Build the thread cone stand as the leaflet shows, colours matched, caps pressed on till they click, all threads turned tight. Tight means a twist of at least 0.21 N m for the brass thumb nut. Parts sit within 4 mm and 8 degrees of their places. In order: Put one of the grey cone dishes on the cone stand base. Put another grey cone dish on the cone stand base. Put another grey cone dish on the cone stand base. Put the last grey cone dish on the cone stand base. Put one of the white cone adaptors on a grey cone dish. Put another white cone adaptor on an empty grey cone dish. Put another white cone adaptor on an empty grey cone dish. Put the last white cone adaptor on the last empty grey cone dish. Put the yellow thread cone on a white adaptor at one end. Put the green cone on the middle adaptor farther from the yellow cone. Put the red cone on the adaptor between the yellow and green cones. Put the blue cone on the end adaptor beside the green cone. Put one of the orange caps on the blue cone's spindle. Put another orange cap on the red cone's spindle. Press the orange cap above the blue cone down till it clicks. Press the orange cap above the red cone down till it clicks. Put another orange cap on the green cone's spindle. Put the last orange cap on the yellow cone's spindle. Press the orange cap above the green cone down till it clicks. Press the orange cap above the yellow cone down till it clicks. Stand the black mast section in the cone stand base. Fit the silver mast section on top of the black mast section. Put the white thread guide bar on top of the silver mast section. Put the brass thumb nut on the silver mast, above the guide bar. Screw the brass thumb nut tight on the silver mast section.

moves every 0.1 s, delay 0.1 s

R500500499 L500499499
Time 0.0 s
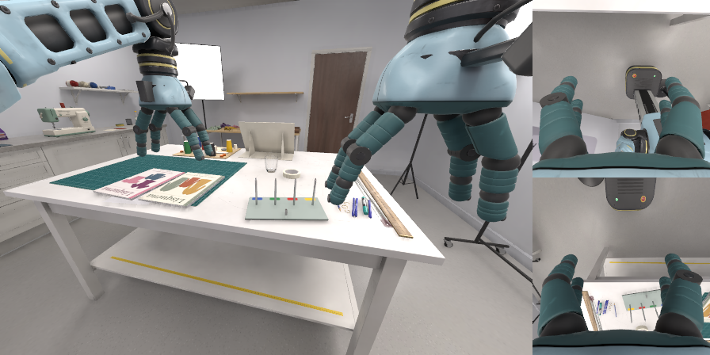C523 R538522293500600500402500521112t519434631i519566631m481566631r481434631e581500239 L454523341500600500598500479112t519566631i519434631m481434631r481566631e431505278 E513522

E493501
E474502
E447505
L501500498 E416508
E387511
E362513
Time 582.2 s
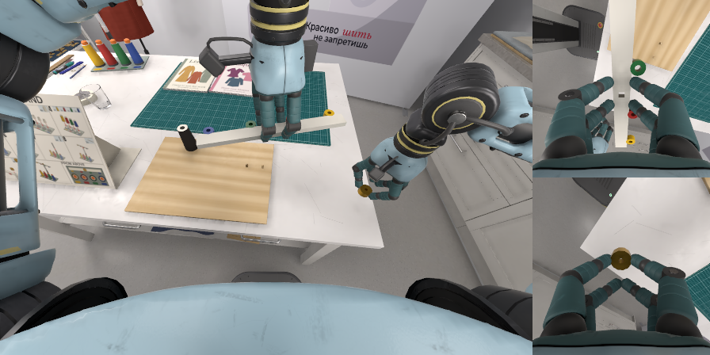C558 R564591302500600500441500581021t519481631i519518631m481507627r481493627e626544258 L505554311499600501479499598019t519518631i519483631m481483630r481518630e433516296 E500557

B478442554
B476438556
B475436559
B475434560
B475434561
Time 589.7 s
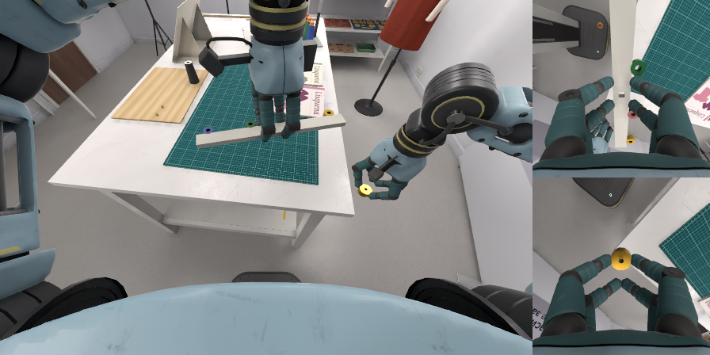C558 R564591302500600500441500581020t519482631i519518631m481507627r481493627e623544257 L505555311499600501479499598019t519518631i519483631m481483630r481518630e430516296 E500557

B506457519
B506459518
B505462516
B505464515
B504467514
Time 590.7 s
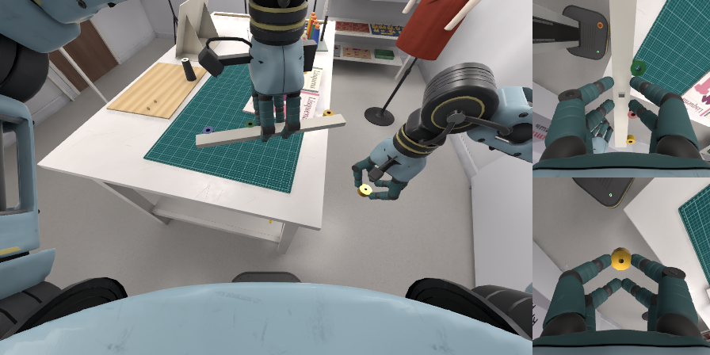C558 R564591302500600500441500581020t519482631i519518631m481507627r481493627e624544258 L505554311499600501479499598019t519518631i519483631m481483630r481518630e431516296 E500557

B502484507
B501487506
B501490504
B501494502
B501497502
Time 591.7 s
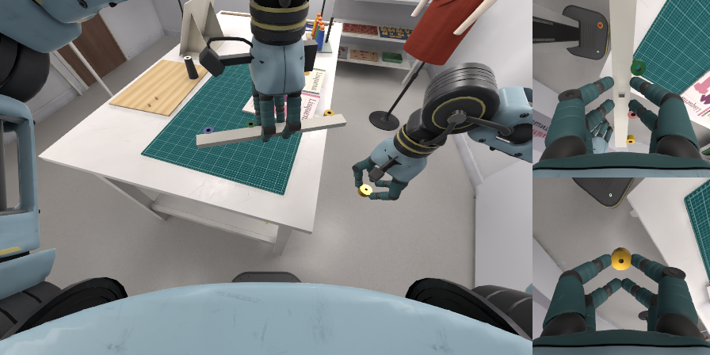C558 R564591302500600500441500581020t519482631i519518631m481507627r481493627e626544258 L505554311500600501479499598019t519518631i519483631m481483630r481518630e433516296 E500557

B500466533
B500460539
B500455545
B500450550
B501446554
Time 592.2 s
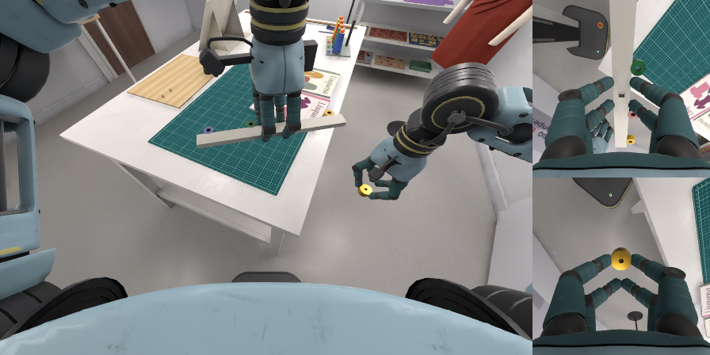C558 R564591303500600500441500581020t519482631i519518631m481507627r481493627e624544256 L505555311499600501479499598019t519518631i519483631m481483630r481518630e431516297 E500557

B501442557
B501439560
B501437562
B501436563
B501436563
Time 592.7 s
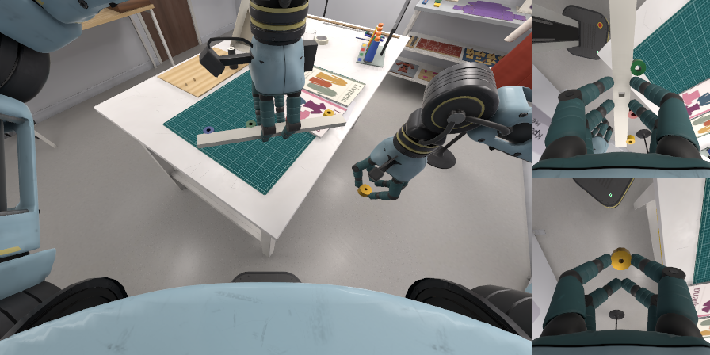C558 R564591303500600500441500581020t519482631i519518631m481507627r481493627e623544256 L505555311499600501479499598019t519518631i519483631m481483630r481518630e431516298 E500557

B501436563
B501437562
B501440559
B501443556
B500447553
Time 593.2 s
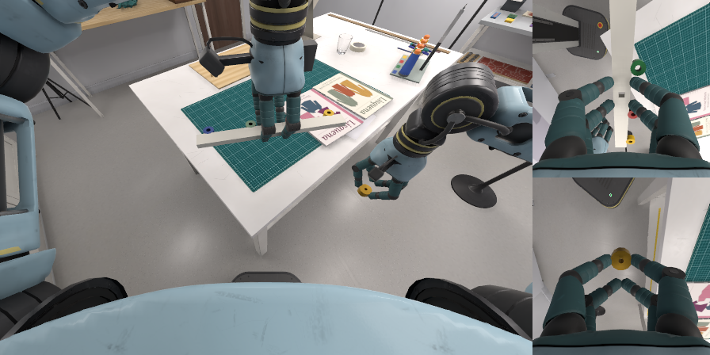C558 R564591303500600500441500581020t519482631i519518631m481507627r481493627e623544257 L505555311499600501479499598019t519518631i519483631m481483630r481518630e430516298 E500557

B500451549
B500456543
B500462537
B500468531
B499474525
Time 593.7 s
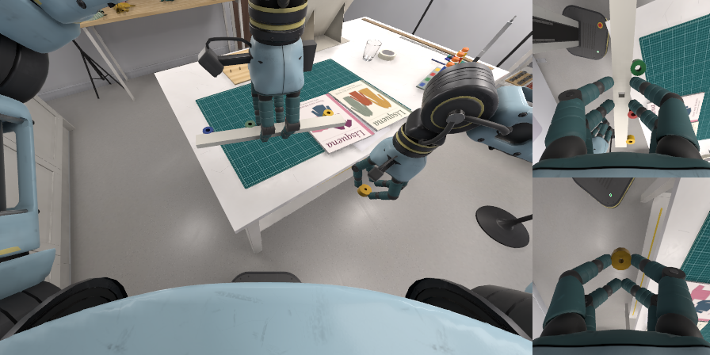C558 R563591303500600500441500581020t519482631i519518631m481507627r481493627e624544258 L505555311499600501479499598019t519518631i519483631m481483630r481518630e430516297 E500557

B499481519
B500489512
hold
B500498500
B501496500
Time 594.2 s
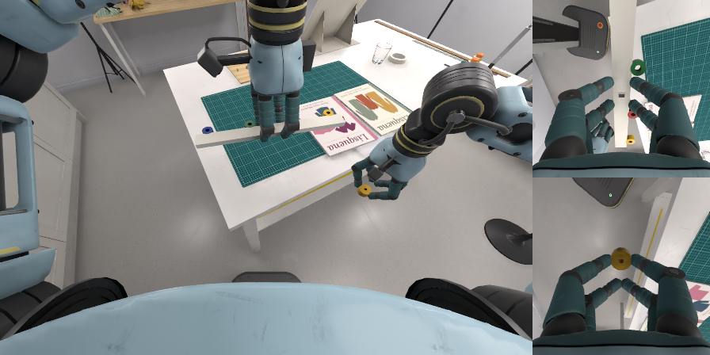C558 R563591302500600500441500581020t519482631i519518631m481507627r481493627e625544259 L505554311499600501479499598019t519518631i519483631m481483630r481518630e431516296 E500557

B502493502
B503490502
B503486502
B504483503
B505480504
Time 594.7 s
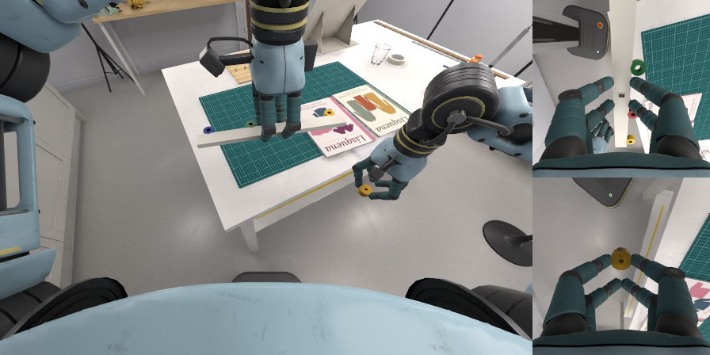C558 R564591302500600500441500581020t519482631i519518631m481507627r481493627e625544258 L505555311499600501479499598019t519518631i519483631m481483630r481518630e432516296 E500557

B506478505
B507475505
B508473505
B508470506
B509467507
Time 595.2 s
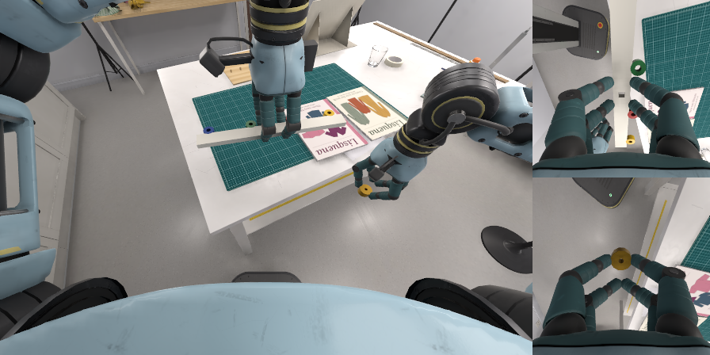C558 R564591303500600500441500581020t519482631i519518631m481507627r481493627e625544258 L505555311499600501479499598019t519518631i519483631m481483630r481518630e431516296 E500557

B510464507
B511462507
B511460508
B512457509
B512455509
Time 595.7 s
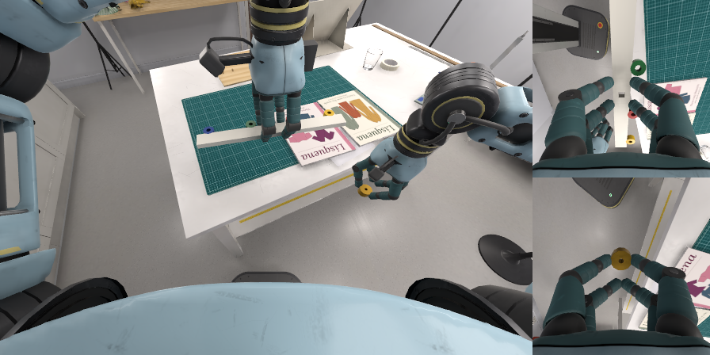C558 R564591303500600500441500581020t519482631i519518631m481507627r481493627e624544257 L505555311499600501479499598019t519518631i519483631m481483630r481518630e430516295 E500557

B513452509
B514450510
B514448510
B515447510
B515445511
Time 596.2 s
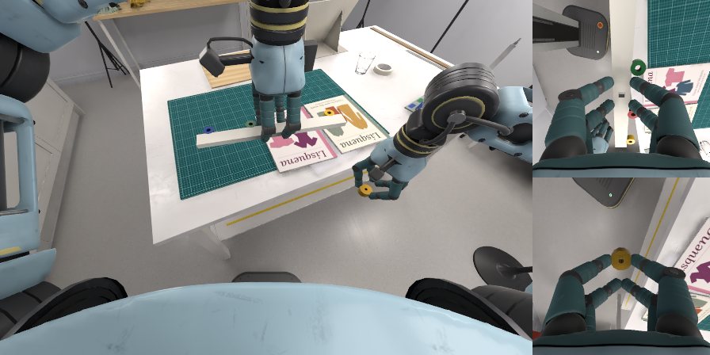C558 R564591303500600500441500581020t519482631i519518631m481507627r481493627e623544257 L505555311499600501479499598019t519518631i519483631m481483630r481518630e430516295 E500557

B516443512
B516441512
B517440512
B517438512
B518437512
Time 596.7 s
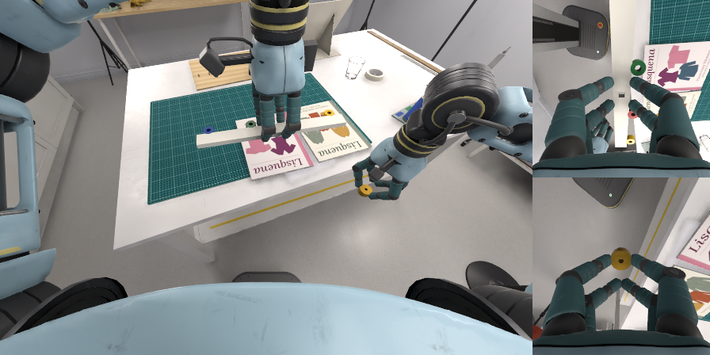C558 R564591303500600500441500581020t519482631i519518631m481507627r481493627e626544259 L505555311499600501479499598019t519518631i519483631m481483630r481518630e432516296 E500557

B518436512
B518435513
B518433513
B519433513
B519432513
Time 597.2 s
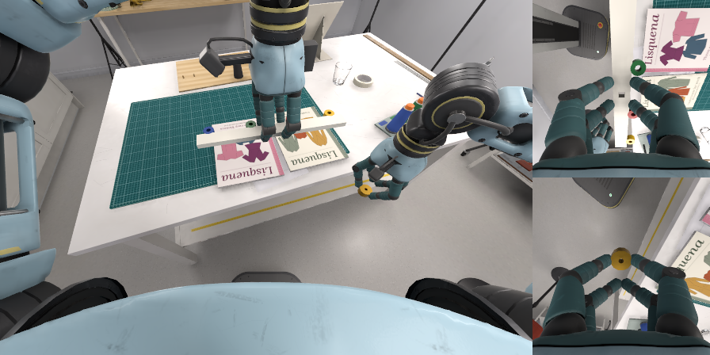C558 R564591303500600500441500581020t519482631i519518631m481507627r481493627e626544259 L505554311499600501479499598019t519518631i519483631m481483630r481518630e432516296 E500557

B519432514
B519431514
B520431514
B520431514
B520431514
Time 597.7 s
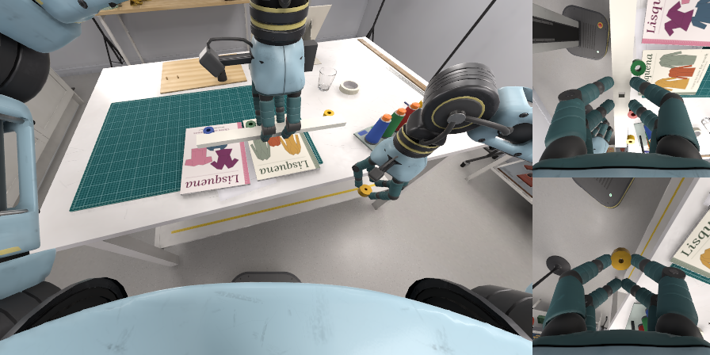C558 R564591303500600500441500581020t519482631i519518631m481507627r481493627e626544259 L505554311499600501479499598019t519518631i519483631m481483630r481518630e432516296 E500557

B519431513
B519431513
B519431514
B519431514
B519432513
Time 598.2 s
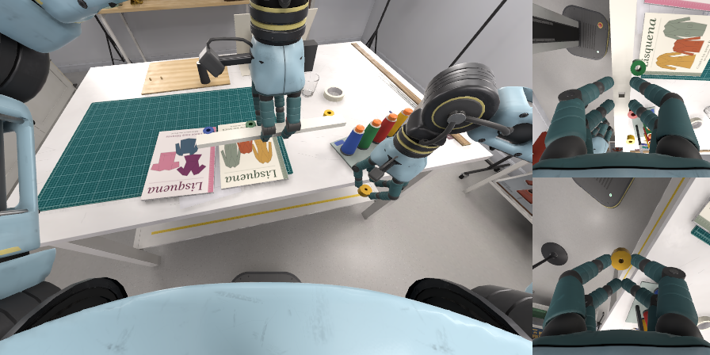C558 R564591302500600500441500581020t519482631i519518631m481507627r481493627e622544257 L505554311499600501479499598019t519518631i519483631m481483630r481518630e429516295 E500557

B519433513
B519434513
B518435513
B518436513
B517437513
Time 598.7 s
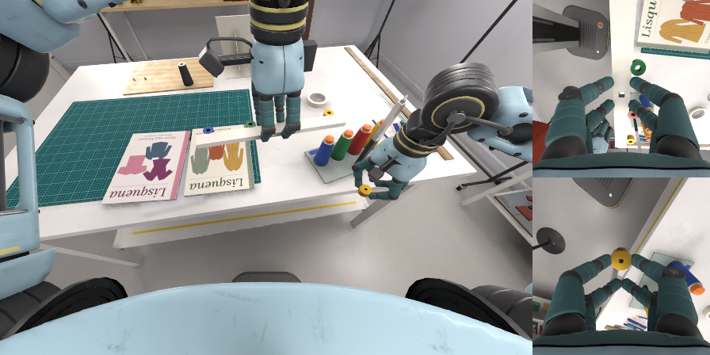C558 R564591302500600500441500581020t519482631i519518631m481507627r481493627e622544257 L505555311499600501479499598019t519518631i519483631m481483630r481518630e429516295 E500557

B517439512
B517440512
B517441511
B516443511
B515445511
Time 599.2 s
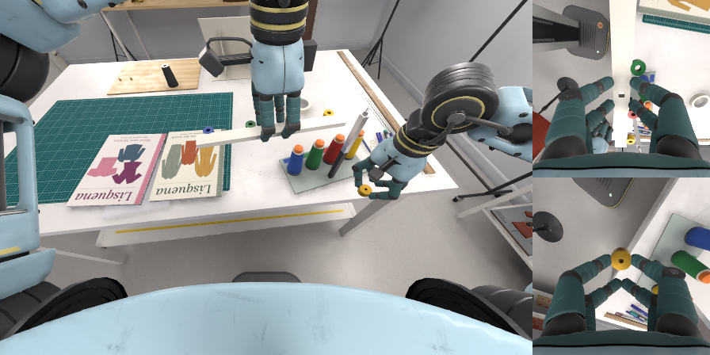C558 R564591302500600500441500581020t519482631i519518631m481507627r481493627e623544257 L505555311499600501479499598019t519518631i519483631m481483630r481518630e429516295 E500557

B514446511
B514448510
B514451510
B513453509
B512455509
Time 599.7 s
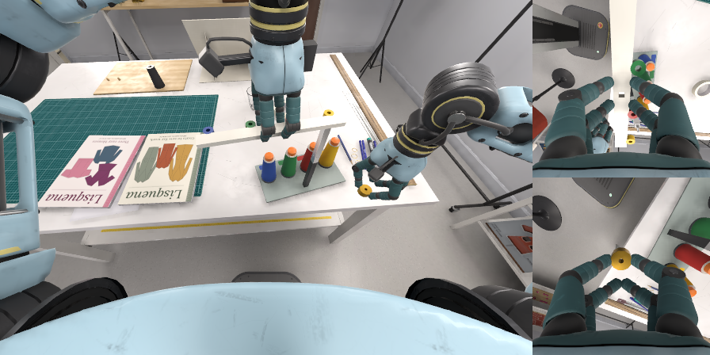C558 R564591302500600500441500581020t519482631i519518631m481507627r481493627e625544259 L505555311499600501479499598019t519518631i519483631m481483630r481518630e432516296 E500557

B512457508
B511460508
B510462508
B510464507
B509467506
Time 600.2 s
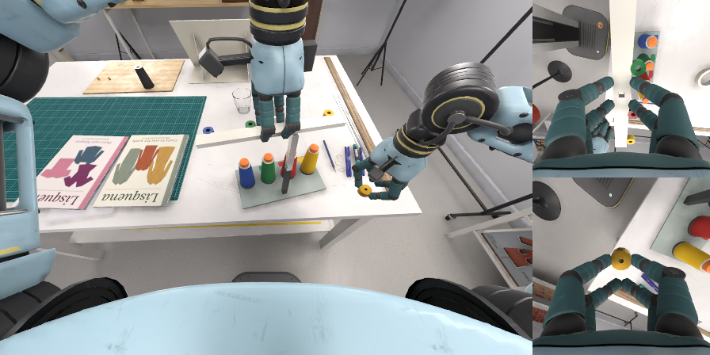C558 R564591302500600500441500581020t519482631i519518631m481507627r481493627e624544258 L505555311499600501479499598019t519518631i519483631m481483630r481518630e430516295 E500557

B508470506
B508473506
B507475505
B506478504
B505481504
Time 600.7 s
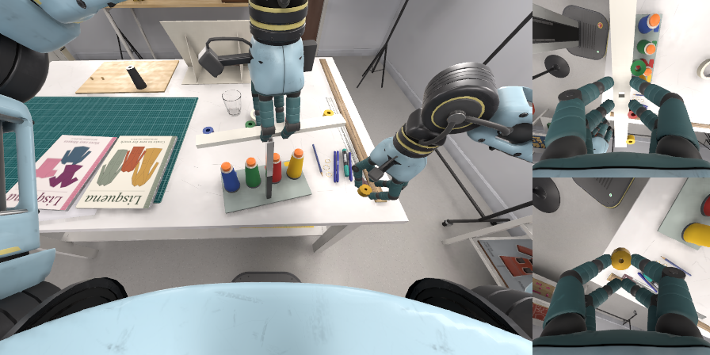C558 R564591302500600500441500581020t519482631i519518631m481507627r481493627e624544258 L505555311499600501479499598019t519518631i519483631m481483630r481518630e431516295 E500557

B504484503
B503487502
B503490502
B502493502
B501496501
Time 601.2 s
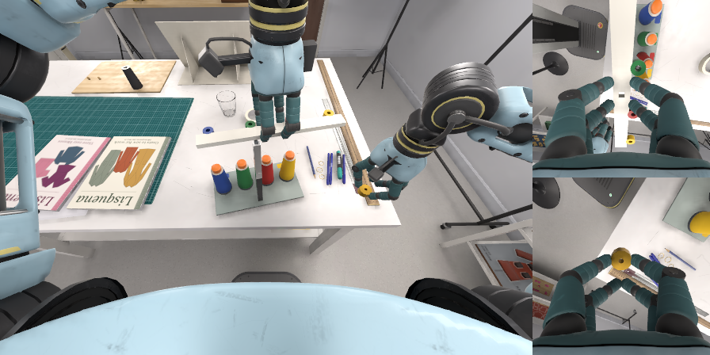C558 R564591302500600500441500581020t519482631i519518631m481507627r481493627e625544258 L505554311499600501479499598019t519518631i519483631m481483630r481518630e431516296 E500557

hold
hold
L495489500
L490482503
L478489510500499500500
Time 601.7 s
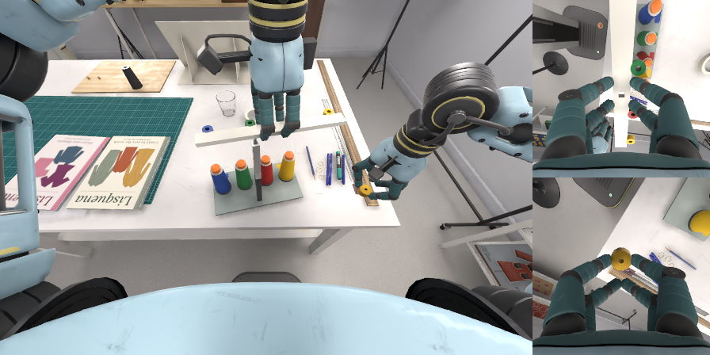C558 R564591302500600500441500581020t519482631i519518631m481507627r481493627e626544259 L504553311499600501479499598019t519518631i519483631m481483630r481518630e432516296 E500557

L469506514500498500500
L472521512
L483526507
L494519501500500500500
L499510499
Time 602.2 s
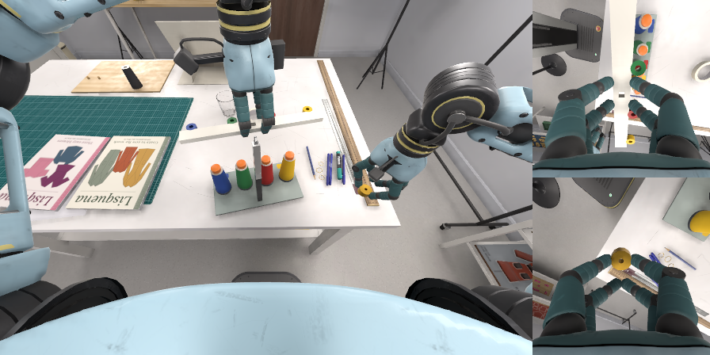C558 R564591302500600500441500581020t519482631i519518631m481507627r481493627e626544258 L496557316500600500478500597019t519518631i519483631m481483630r481518630e425519295 E500557

hold
hold
hold
hold
hold
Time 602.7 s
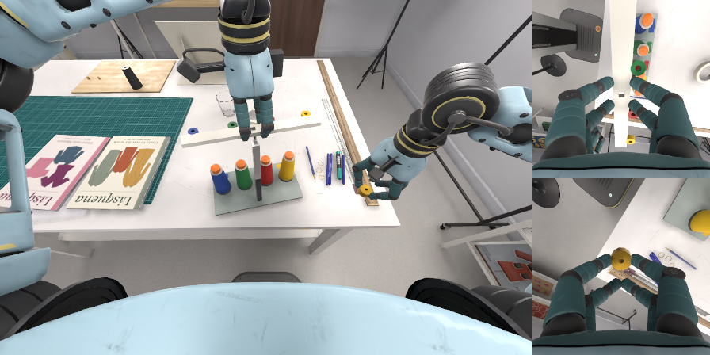C558 R564591302500600500441500581020t519482631i519518631m481507627r481493627e626544258 L496559316499600500478500598019t519518631i519483631m481483630r481518630e424520296 E500557

L501500498
L502502498
L501506498
L500509498
L499512499
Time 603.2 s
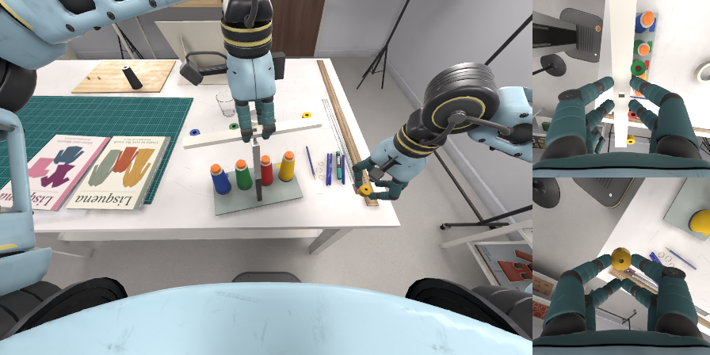C558 R564591302500600500441500581020t519482631i519518631m481507627r481493627e626544258 L496560315499600500478500598019t519518631i519483631m481483630r481518630e424520296 E500557

L499513499
L498513499499500500500
L499512498
L499508498
L499504499
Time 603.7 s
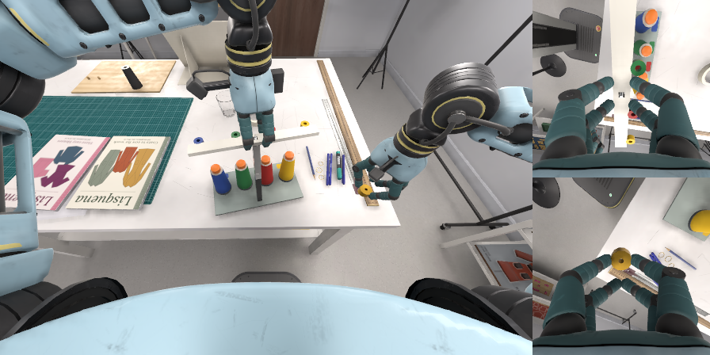C558 R564591302500600500441500581020t519482631i519518631m481507627r481493627e626544258 L496566315499600499478500598019t519518631i519483631m481483630r481518630e423523297 E500557

hold
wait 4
L498500498
hold
hold
hold
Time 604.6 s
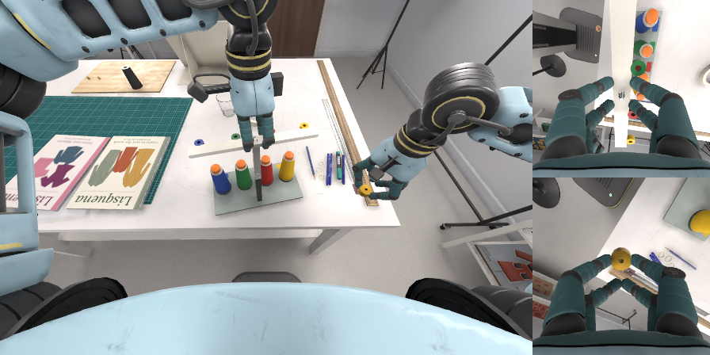C558 R564591302500600500441500581020t519482631i519518631m481507627r481493627e626544258 L496566315499600499478500598020t519519631i519483631m481482631r481519631e423523297 E500557

Lt500496499i500509497m500507498r500494498
Lt500499500i500503499m500502500r500498500
Lt500501500i500499500m500499500r500501500
Lt500503500i500497500m500497500r500503500
Lt500504500i500496500m500496500r500504500
hold
Li500496500m500497500
hold
Lm500498500r500501500
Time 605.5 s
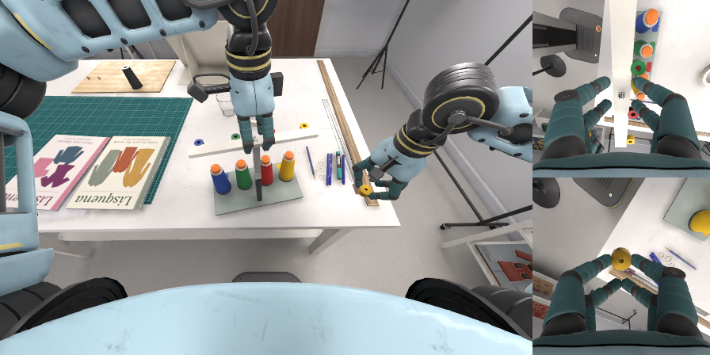C558 R564591302500600500441500581020t519482631i519518631m481507627r481493627e626544258 L496566315499600499478500598030t519523631i519477631m481478631r481523631e423523297 E500557

hold
Lt500501500
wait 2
R499486499 L499488499
R499470499 L495476498
R497450500 L479470494
R493438500 L458473489
R479435503500497500500 L438482485
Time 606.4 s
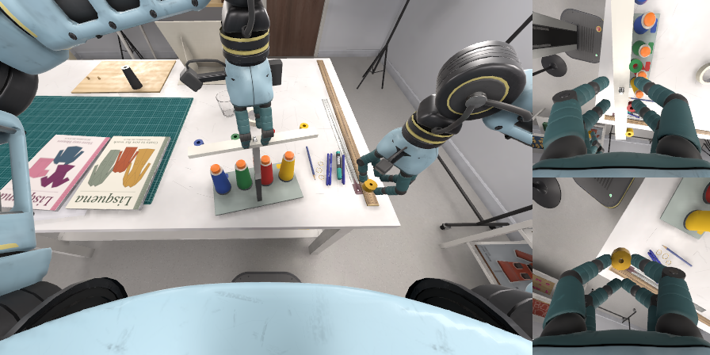C558 R564583303500600500441500581020t519482631i519518631m481507627r481493627e625542259 L494561315499600499478500598032t519524631i519476631m481476631r481524631e422521295 E500557

R462440507500494500500e474467539 L425491482
R445456512500490499500e463465549 L420497481500500500500
R433473516500488499500e454467552 L419501481500500500500
R427487518500486500500e447473552 L420506481
R425494518500486500500e442478548 L423514481
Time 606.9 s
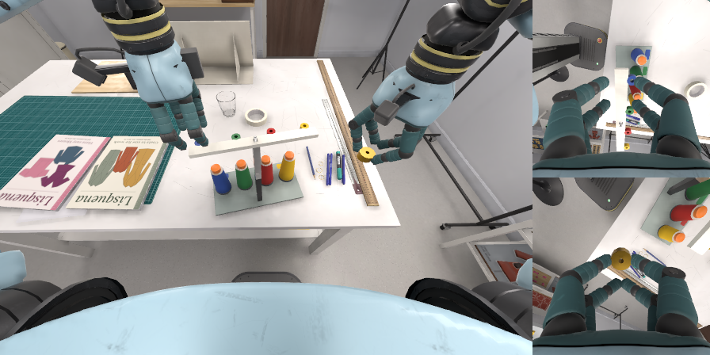C558 R549561307500600500433500575020t519482631i519518631m481507627r481493627e614530275 L466556309501600500478500598032t519524631i519476631m481476631r481524631e398526282 E500557

R424497517500486501500e438483543 L436533483
R424498517501486501500e435487538 L452552487
R425498518501486501500e433490532 L472567492
R429498518501487501500e433492525 L487572495500500501500
R440499515501489501500 L496564497
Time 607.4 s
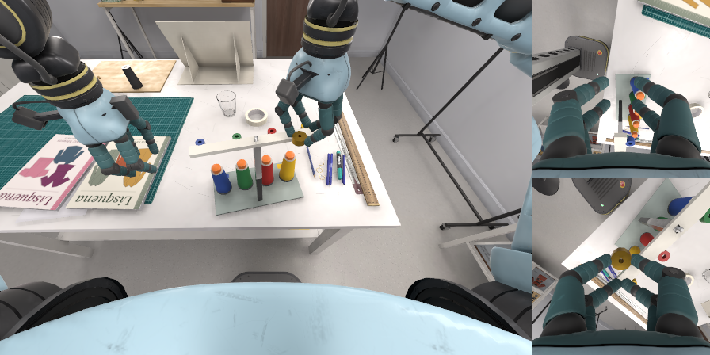C558 R518559315501600499420501560020t519482631i519518631m481507627r481493627e589522294 L441571303501600500478500597032t519524631i519476631m481476631r481524631e381539262 E500557

R454499511501492501500 L500550498
R473500505501495501500 L502530498
R488500501
R497500500
hold
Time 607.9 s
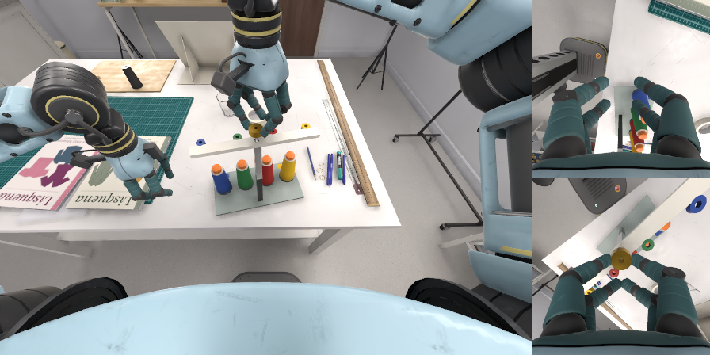C558 R499559319501600499414501550020t519482631i519518631m481507627r481493627e571521298 L440591303500600500478500598032t519524631i519476631m481476631r481524631e379545258 E500557

hold
hold
hold
hold
R503499498 L503499499
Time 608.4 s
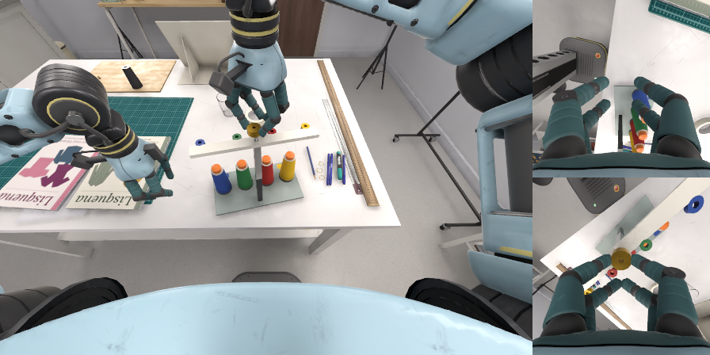C558 R499559320500600500414500550020t519482631i519518631m481507627r481493627e570521298 L440591303500600500478500598032t519524631i519476631m481476631r481524631e378545258 E500557

hold
hold
hold
hold
R501500499
R502502500
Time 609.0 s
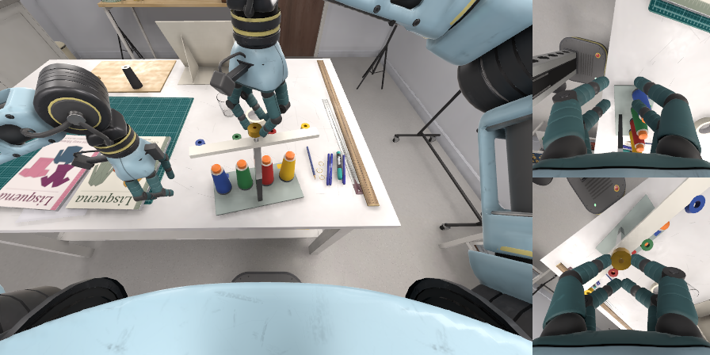C558 R499559319500600500414500550020t519482631i519518631m481507627r481493627e571521298 L440591303500600500478500598032t519524631i519476631m481476631r481524631e378545259 E500557

R502504500
R502506500
R502506499
R501506499
R501505498
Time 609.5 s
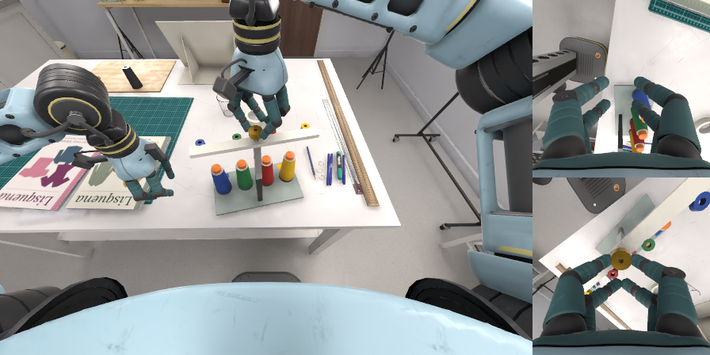C558 R499561320500600500414500550020t519482631i519518631m481507627r481493627e571522298 L440591303500600500478500598032t519524631i519476631m481476631r481524631e378545259 E500557

R501504498
R501503498
R501503499
hold
R501502499
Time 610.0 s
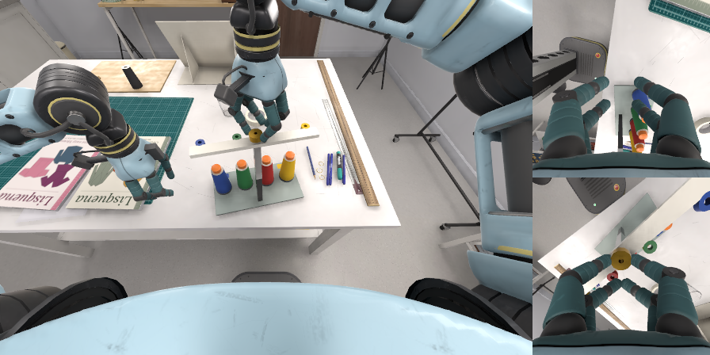C558 R499563320500600500414500550021t519482631i519518631m481507627r481493627e572523299 L440591303500600500478500598032t519524631i519476631m481476631r481524631e378545259 E500557

hold
R501502499
hold
R502502499
R501499499
hold
R501499499
hold
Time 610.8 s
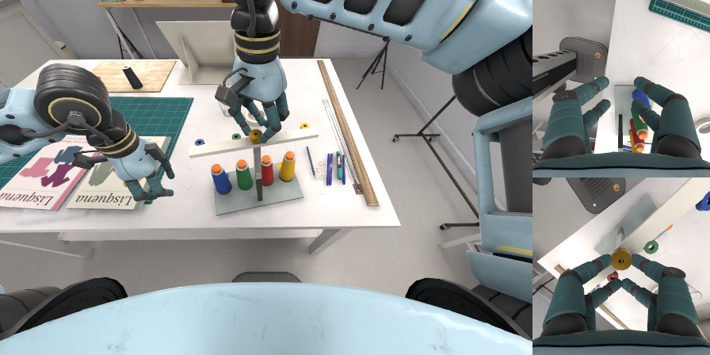C558 R499563320500600500414500550020t519482631i519518631m481507627r481493627e572523299 L440591303500600500478500598032t519524631i519476631m481476631r481524631e378545259 E500557

hold
hold
R502500498500503501500t500511496i500482493m500496498r500504498
R502500498500506501500i500481492m500495497r500505497
R503500498500509500500t500512496
R503500498500510500500m500495498
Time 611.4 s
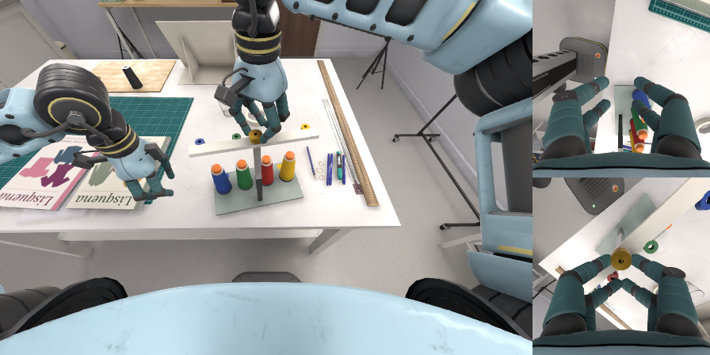C558 R499563320499600500416500554020t519482630i519518631m481507626r481494626e572523299 L440591303500600500478500598032t519524631i519476631m481476631r481524631e378545259 E500557

R503500498500512500500
R503500497500513500500
R504500497500514500500
R504500497500515500500
R504500497500517500500
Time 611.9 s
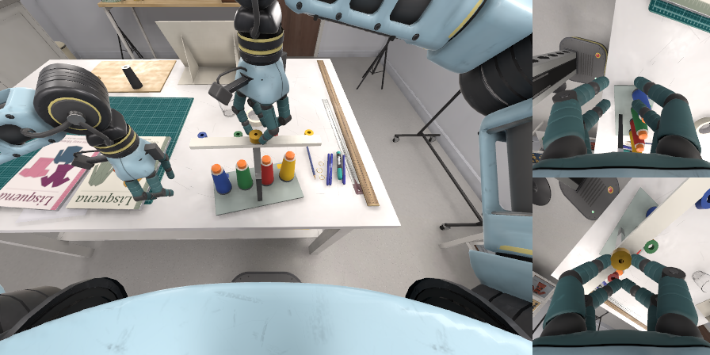C558 R500563319500600500427500568020t519482631i519518631m481506626r481494626e573522298 L440591303500600500478500598032t519524631i519476631m481476631r481524631e378545259 E500557

R503500496500522500500
R504500494500537500500
R504500491500552500500e505488493
R504500489500564500500e505484491
R503500488500569500500e503483490
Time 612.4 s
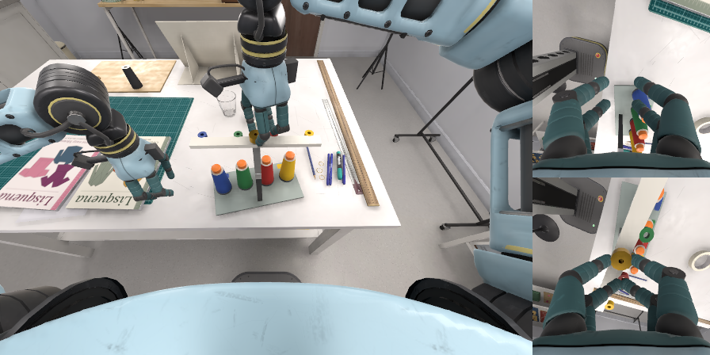C558 R501563317500600500468500595020t519482631i519518631m481506626r481494626e575520297 L440591303500600500478500598032t519524631i519476631m481476631r481524631e378545259 E500557

R501500488500570500500e501483490
R498500488500570500500e498483490
R496500489500570500500e495482490
R494500490500571500500e493482489
R492500492500571501500e491482489
